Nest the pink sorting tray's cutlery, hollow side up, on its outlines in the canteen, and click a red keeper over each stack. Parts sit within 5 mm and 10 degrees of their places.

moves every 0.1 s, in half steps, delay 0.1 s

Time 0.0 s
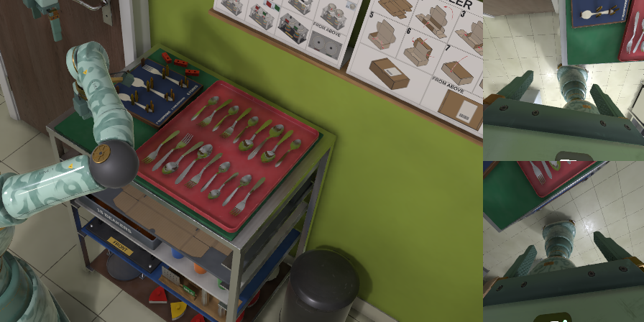C549 R434776502500600500563500423110e458725433 L387764583500600500563500423110e318728596

hold
B501499499
B502497498
B504494496
R502500498 B507490494
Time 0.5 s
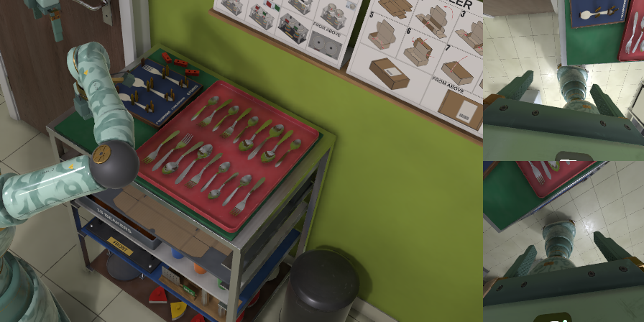C549 R435776501500600500563500422110e458725432 L388764583500600500563500422110e319728596

L502500498 B510487492
B512484490
B513482488
B515479486
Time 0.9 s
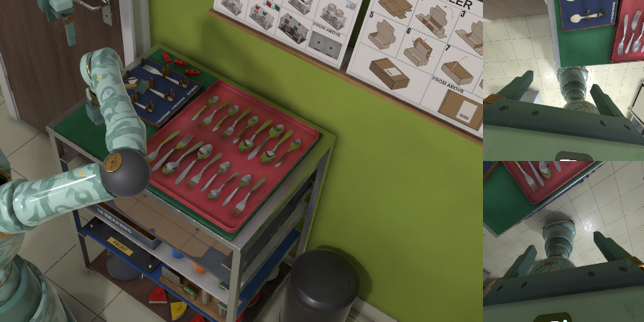C549 R443776496500600500561500421110e464725428 L399764579500600500561500421110e329728594

B517476485
B519474484
B520472482
L500498500 B522470480
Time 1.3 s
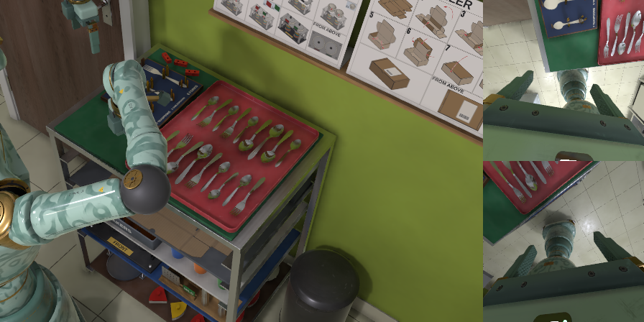C549 R458776487500600500557500418110e474725419 L417764572500600500557500418110e347728591

B523468479
B524466479
B524465478
B525464477
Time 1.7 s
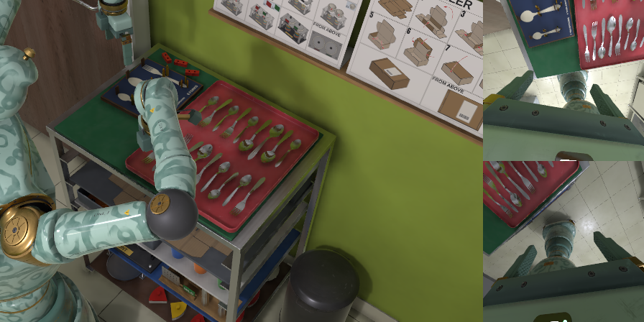C549 R476776475500600500552500414110e488725405 L441764562500600500551500414110e372728586

B526463477
B526463477
B526463476
B526464476
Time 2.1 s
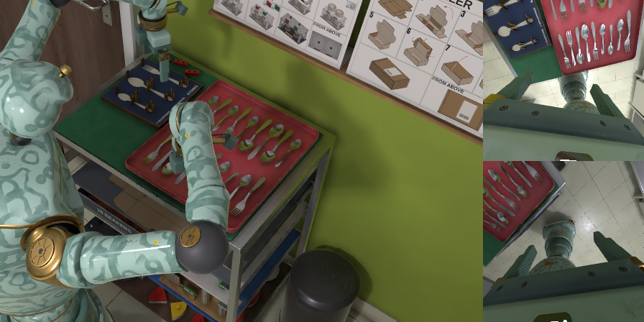C549 R495776459500600500545500411110e502725389 L467764548500600500545500411110e399728577

B526464477
B525465478
B524466478
B524467479
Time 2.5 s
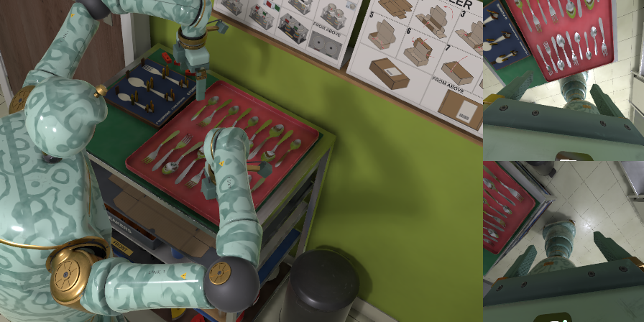C549 R513776442500600500539500408110e515725372 L491764534500600500539500408110e426728567

B523468480
B521470481
B520472482
R496498501 B518475484
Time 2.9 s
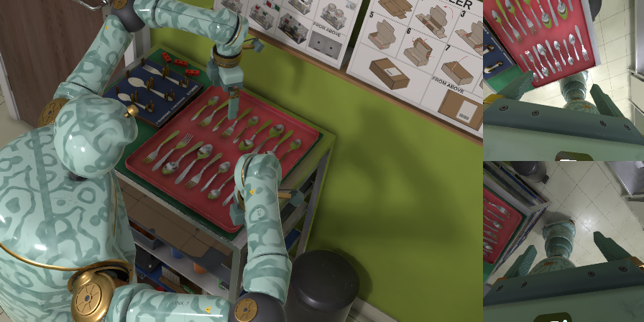C549 R527776426500600500533500406110e525725356 L511764519500600500533500406110e448728556

B516477485
B515480487
B513482489
B510485491
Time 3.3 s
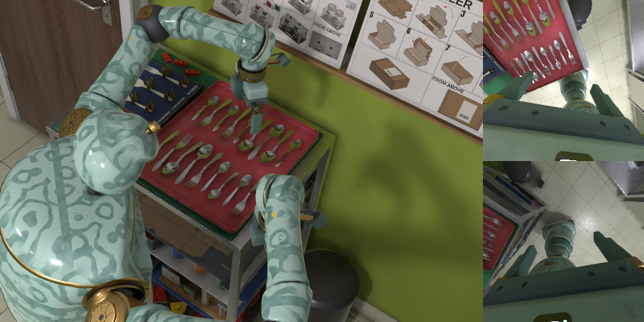C549 R537776415500600500529500404110e532725344 L525764508500600500529500404110e465728547

B508488492
B507492494
B504495497
hold
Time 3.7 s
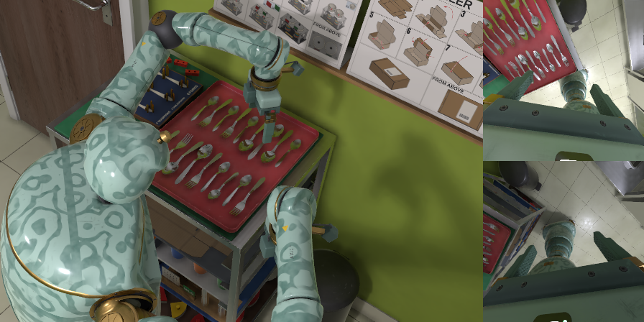C549 R541776409500600500527500404110e535725337 L531764503500600500527500404110e473728543

hold
hold
hold
hold
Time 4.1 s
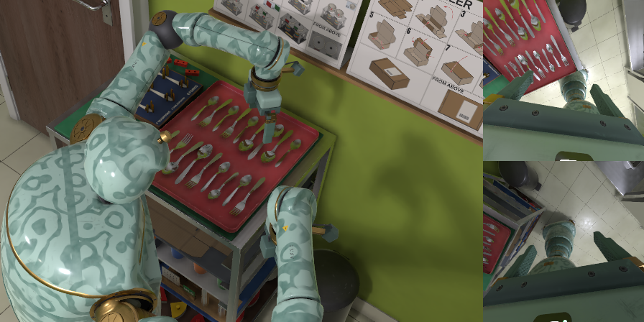C549 R541776409501600500527500404110e536725337 L531764503500600500527500404110e474728542

L491510518500498500460
L479522540502494500460
L469536568502490500460
L461546588502486498460
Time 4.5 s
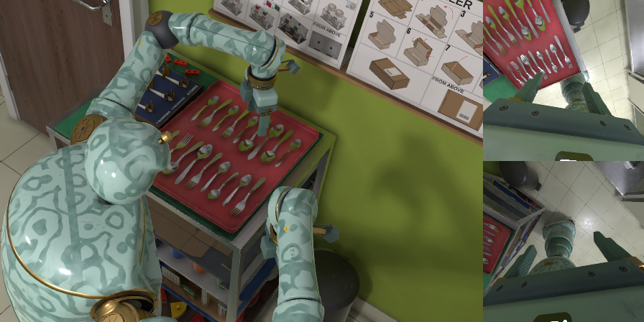C549 R541776409500600500527500404110e535725337 L528768509500600501530500404068e471730545

L456554597502484498460
L454556599504482497479
L454558599504478499500
L454558599504476499500
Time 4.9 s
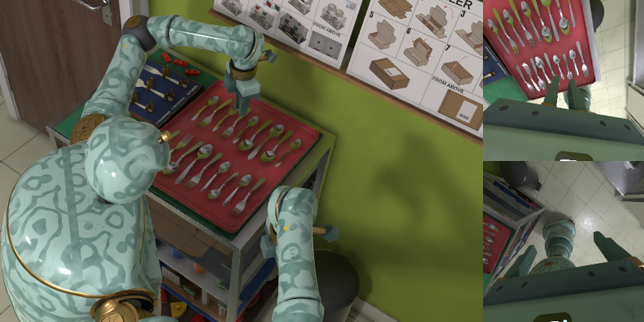C549 R541776409500600500527500404110e535725337 L519780530502600502542501409018e455741554

L453562602506476497500
L454562599505476495500
L454562597504476497500
L456564597504476497500
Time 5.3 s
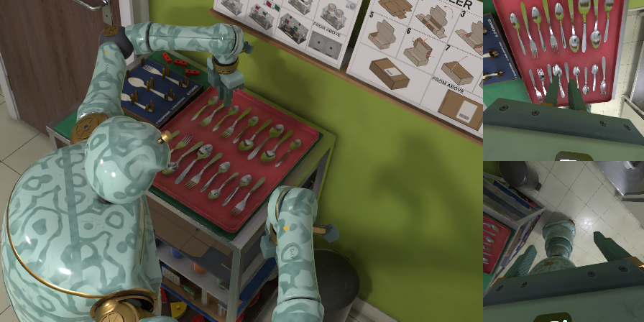C549 R541776409500600500527500404110e536725337 L509794552504600505558501419018e439753558

L456568597503476495500
L456572595505476495500
L459574590506478497500
L462578584503480495500
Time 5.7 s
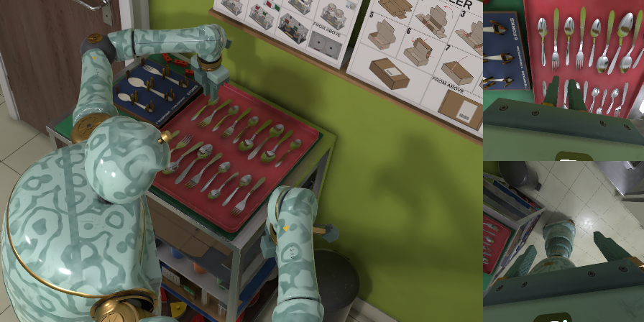C549 R541776409501600500527500404110e536725337 L500810573506600508572501430018e426760557

L466582575503484495500
L472582562504486497500
L484566539502490498500
L495546517502494498500
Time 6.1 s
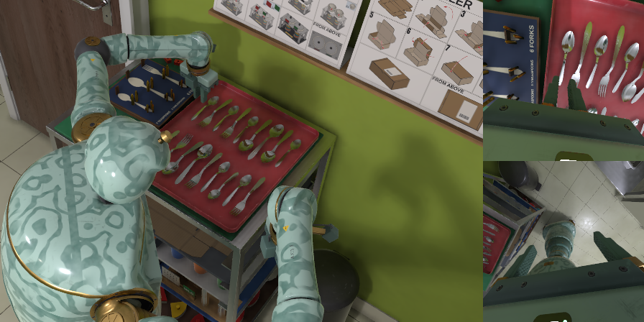C549 R541776409501600500527500404110e535725337 L493827588507599510580501440018e422762557

L499524504
hold
hold
L502498500
L502502500
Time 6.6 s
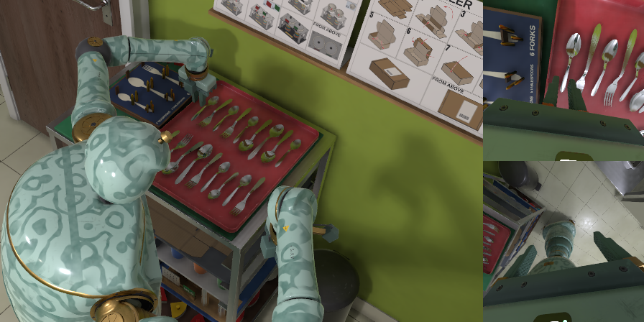C549 R541776409501600500527500404110e535725337 L492832590507599510581500441018e423763557

L508518497
L511532496
L508534499
L504530499500502498500
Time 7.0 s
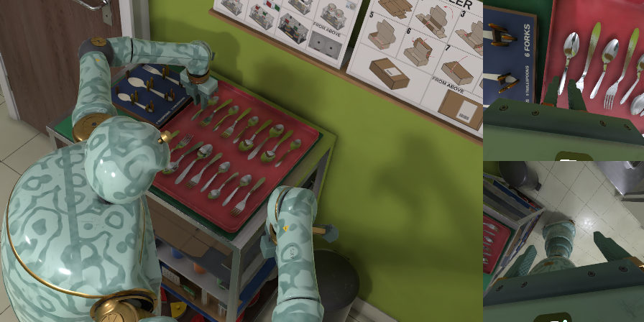C549 R541776409501600500527500404110e535725337 L494836589507599510581500441018e425763557

L500520498
L498510500
hold
L500500500500500500488
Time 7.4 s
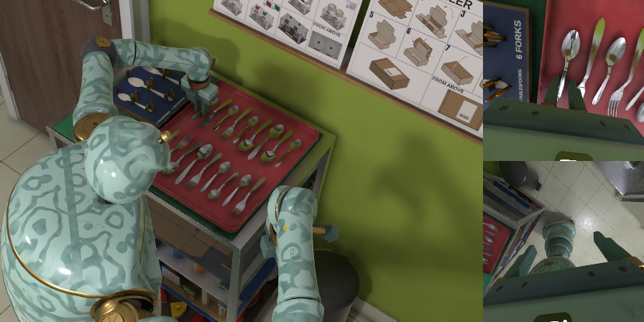C549 R541776409501600500527500404110e535725337 L494841589508599510580499440018e426763557

L500500498
hold
hold
L500496500
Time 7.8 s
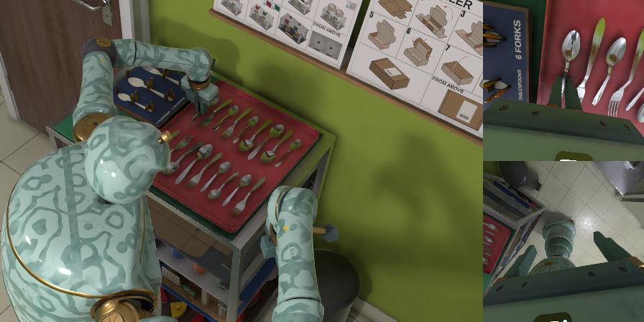C549 R541776409500600500527500404110e535725337 L494841589508599510580499440008e427763557

L498480500500500500497
L498456500500496500500
L490432500498474498500
L475418498494450499500
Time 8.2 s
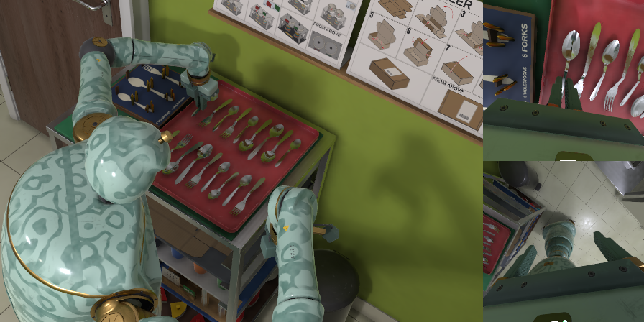C549 R541776409500600500527500404110e536725337 L494834589508599510583499444008e425763557

L447424499492428499500
Re500500498 L423442501492414499500e442514484
L407466504492410499500
L403488503492408499500
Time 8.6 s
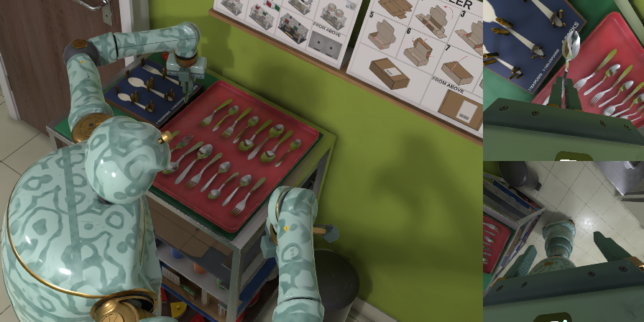C549 R541776409500600500527500404110e536725337 L481820589504600507600496497008e415764555

L399498503492406503500
L399500503494408503500e442506471
L397504502496416503500e442508468
L403510503497426505500e450502470
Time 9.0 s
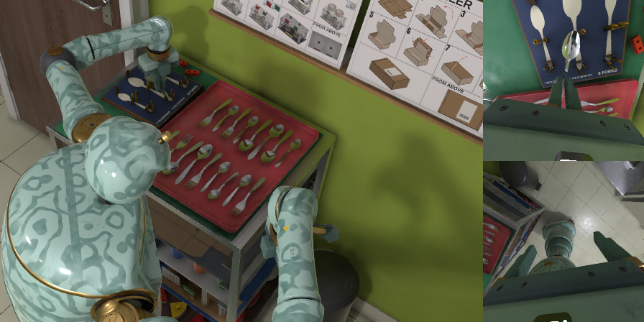C549 R541776409500600500527500404110e535725337 L459819590500600503579498562008e401766549

L429516502499448504500
L460520501500472502500
L484514499500488500500
hold
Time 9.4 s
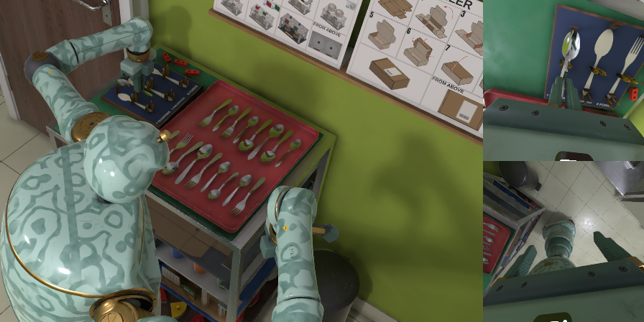C549 R541776409500600500527500404110e535725337 L446823591497600501553500585008e393766543

L498500500500500502500
hold
L500500500
L498510502500502498500
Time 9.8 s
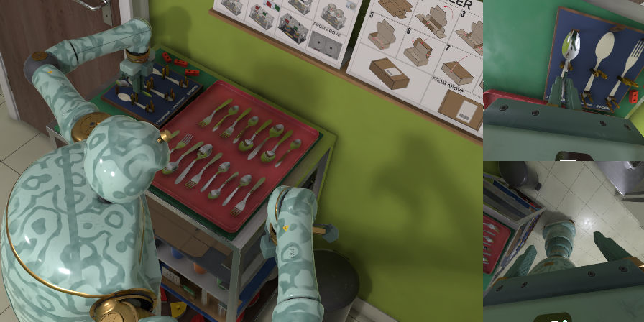C549 R541776409500600500527500404110e535725337 L445824591496600501553501585008e393766543

L497522505498504498500
L497526505500504500500
L498528502e502514502
L500528498
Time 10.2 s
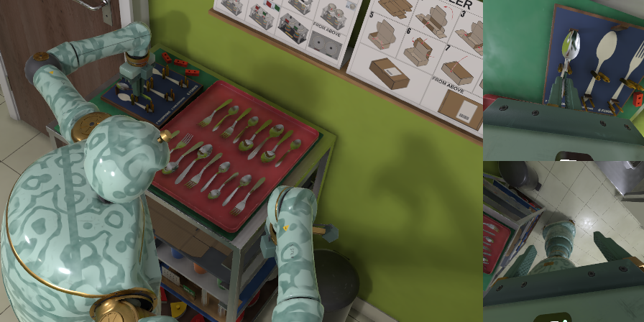C549 R541776409501600500527500404110e535725337 L445828592497600501555501584008e393767543

L500526498500500500500
L498526498
L498526500
L500520500
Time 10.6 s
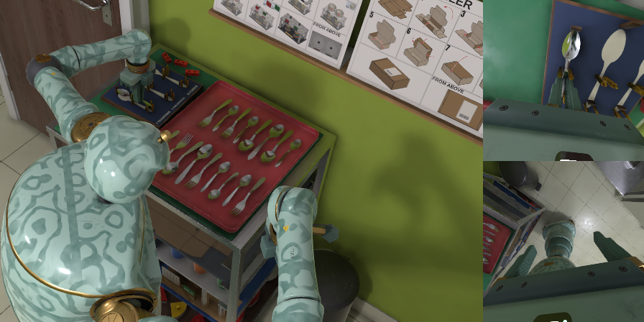C549 R541776409501600500527500404110e535725337 L445835591497600501555501584008e393769543

L500510500
L498504500
L498502500500500500512
hold
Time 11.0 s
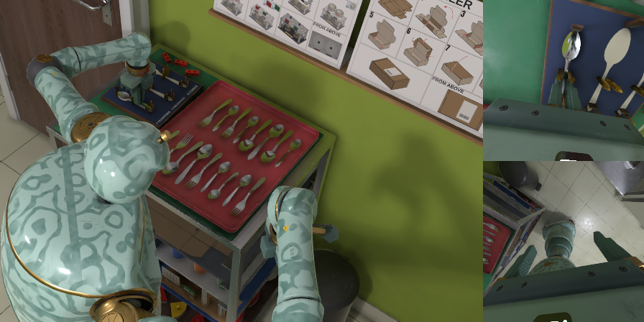C549 R541776409501600500527500404110e535725337 L445837591497600501555501584008e394769543

hold
hold
L500496498
L500476498
L504454499500502500500e499496496
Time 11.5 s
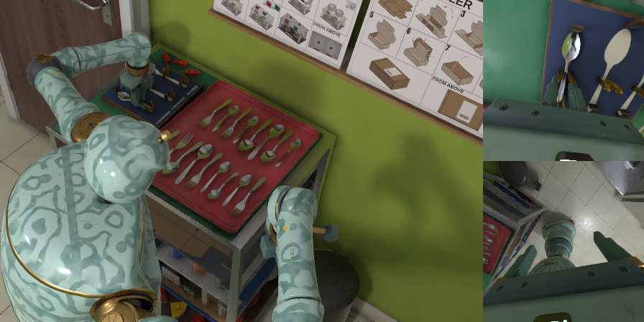C549 R541776409500600500527500404110e535725337 L445837591497600501555501584020e394769543

Re500502500 L524442498498516500500e512494508
L552442497498532500500e530490521
L588460495496558501500e557488537
L616482492492580499500e585486546
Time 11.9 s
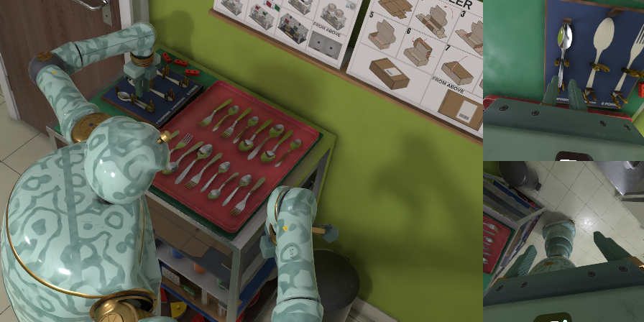C549 R541776409501600500527500404110e535725337 L451825591497600501565501576020e396767545

L627496492492592499500e597484546
L627498492494598499500
L626500488491600497500
L622506487491598497500
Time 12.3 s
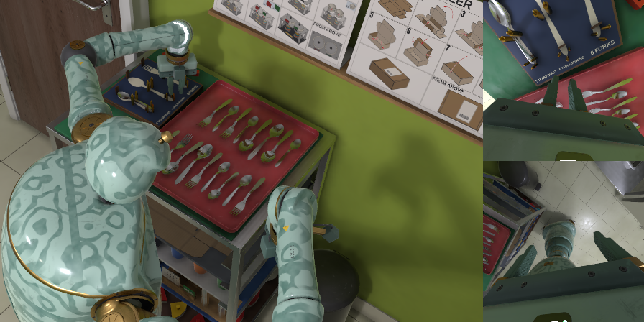C549 R541776409501600500527500404110e535725337 L477823590496600498598504518020e417764555

L609530483493590495500
L588554483495576495500
L556554496497550496500e567500501
L528542509500526498500
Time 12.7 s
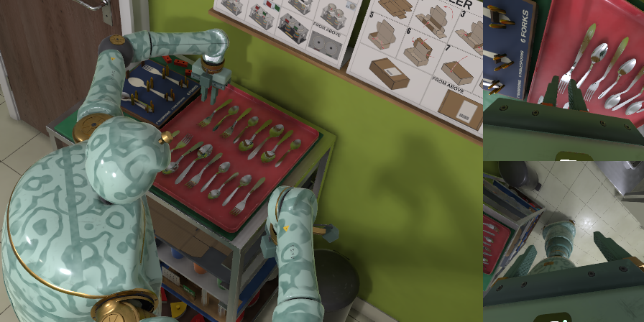C549 R541776409501600500527500404110e535725337 L501829586496600495588501452020e439761558

L510522510500510498500
hold
hold
hold
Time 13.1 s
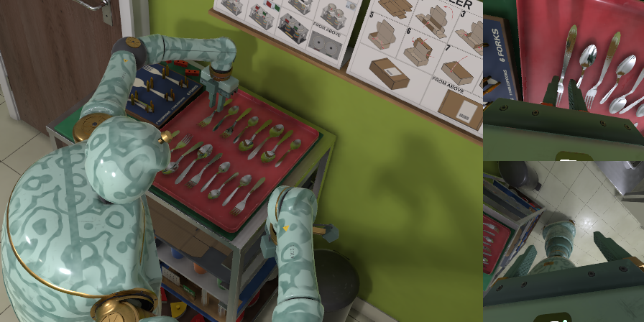C549 R541776409501600500527500404110e535725337 L505835588496600494581500442020e446762558

hold
L498498500
hold
L498498498
L498498498
L498498500
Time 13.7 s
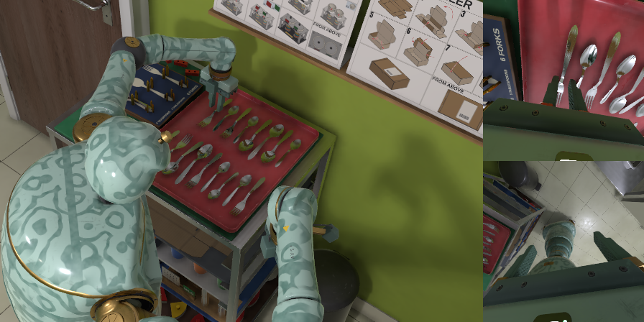C549 R541776409500600500527500404110e535725337 L505835588496600495581500442020e445762558

hold
L500500502
L508502513
L517506526
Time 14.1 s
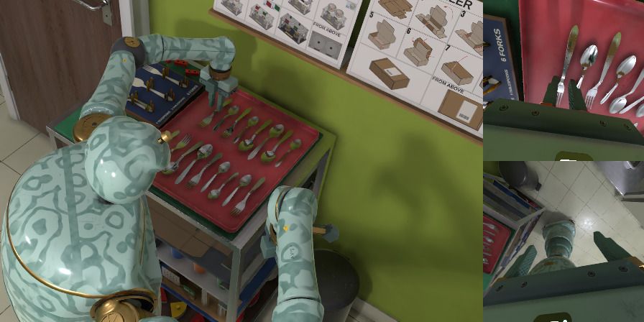C549 R541776409501600500527500404110e535725337 L506835589496600495581500442020e447762558

L522508531
L519510527502500498500
L511516516
L501522506
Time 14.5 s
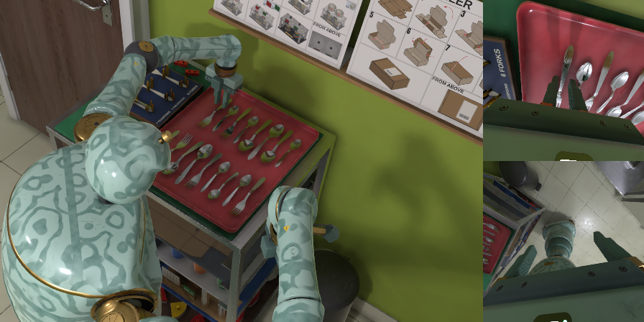C549 R541776409500600500527500404110e535725337 L509837595497600495581500442020e454763557

L500518500
L500510500
hold
L498500500500500500488
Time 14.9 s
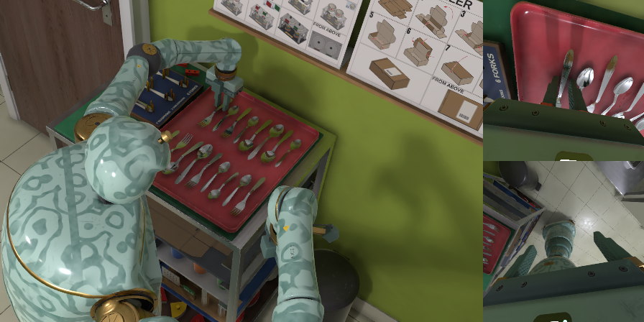C549 R541776409500600500527500404110e535725337 L510841595497600495581500442020e455765557

L498500500
hold
L500500500500500500496
L497498496
L489488484
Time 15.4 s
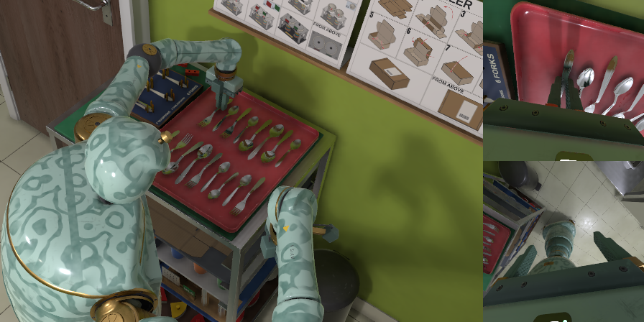C549 R541776409500600500527500404110e535725337 L509841595497600495581500442010e455765557

L478472469
L467454459500508500500
L458440459498522498500
L443428486497548496500
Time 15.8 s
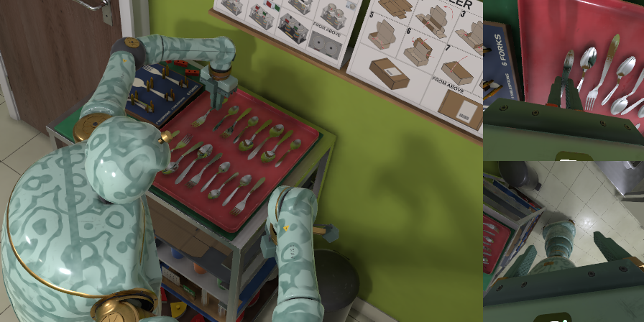C549 R541776409500600500527500404110e535725337 L503832587498600496577499436010e441761558

L426424521499576494500
L414448552499592494500
L411476572499598494500
L427492594501598494500
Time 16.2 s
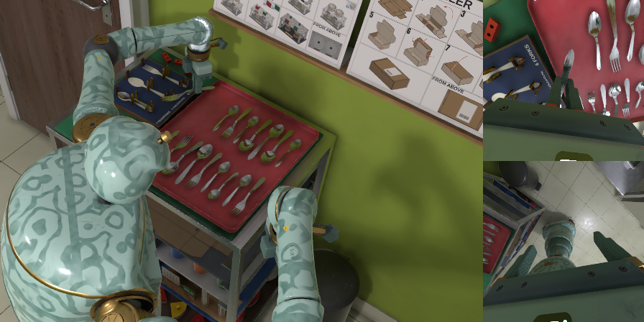C549 R541776409500600500527500404110e535725337 L488821594500600497531497405010e428761558

L444500607503590493500
L445504605505582493500
L443508591505572495500
L450514562506552497500
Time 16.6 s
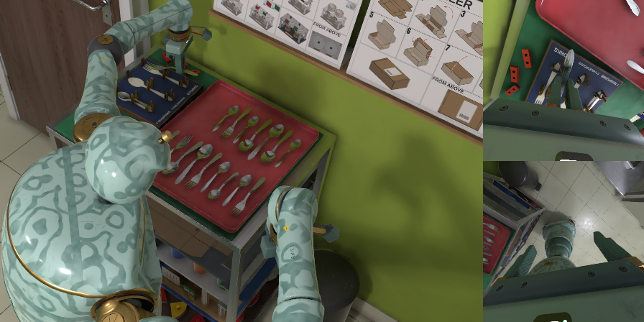C549 R541776409500600500527500404110e535725337 L474821616504600497466499406010e430761558

L465520532506530499500
L482512515504514499500
L495502505
hold
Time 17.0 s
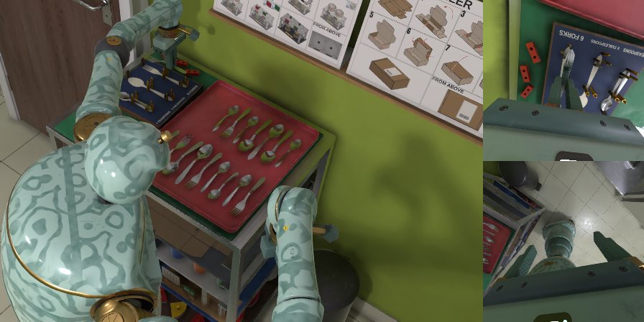C549 R541776409501600500527500404110e535725337 L468824623505600499447502415010e435762558

hold
hold
L498512500
L498522502
L500524502
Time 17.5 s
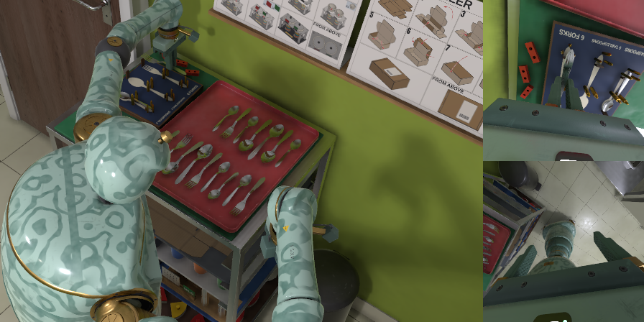C549 R541776409501600500527500404110e535725337 L468826623504600499447502415010e435763558

L500522500
L498522500
L500522500500500500500
L500522500
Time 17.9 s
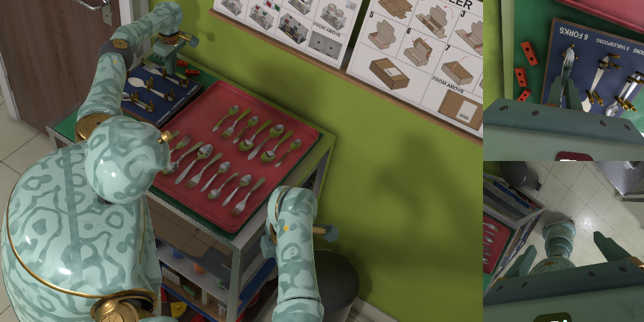C549 R541776409501600500527500404110e535725337 L468832623504600499448502415010e437764558

L500518500
L500514498
L500508498
L500504500
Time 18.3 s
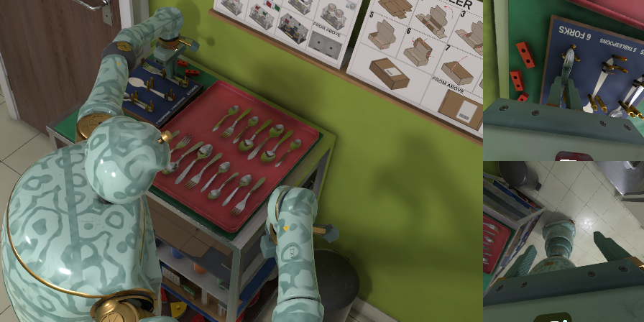C549 R541776409500600500527500404110e535725337 L468836623504600499448501415010e439766558

L500502500500500500510
hold
hold
hold
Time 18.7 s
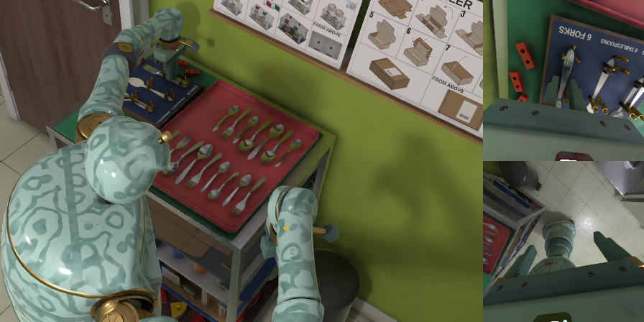C549 R541776409500600500527500404110e535725337 L468836623504600499448501415020e439766558

L500496500
L500478500
L499460496500498500500
L498446478498488502500
L498444456496476503500
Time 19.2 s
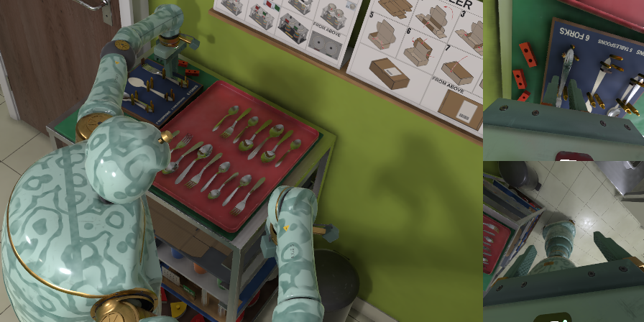C549 R541776409500600500527500404110e535725337 L468832623504600499448501415020e437765558

L499460425495458505500
L501480400492442510500
L502492386492430512500
L501496380492422512500
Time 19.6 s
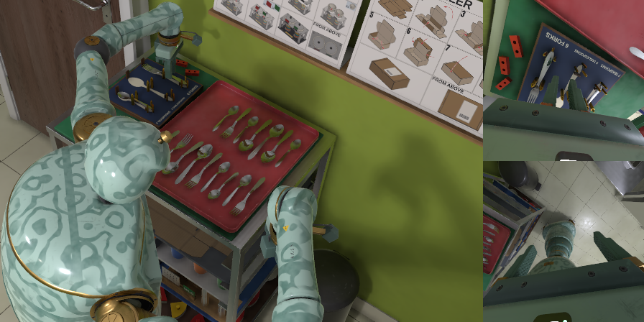C549 R541776409500600500527500404110e535725337 L468823608501600496476497403020e420762556

L501498376490418514500e451500484
L501500376491416516500e465500486
L503504378493418517500e476494490
L503508378495422519500e480490491
